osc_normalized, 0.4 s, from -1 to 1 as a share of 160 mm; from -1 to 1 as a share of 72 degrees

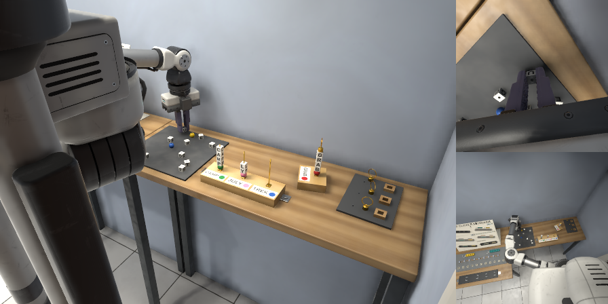R 706 344 828, 0 -1 -100, 95 -31 0, 13. Base. Camera 50 -386 1323, 66 54 -52, 63 -77 -1

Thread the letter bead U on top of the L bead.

[-0.108, -0.365, 0.304, 0.001, 0.004, -0.186, 1.00, 0.000, 0.000, 0.000]
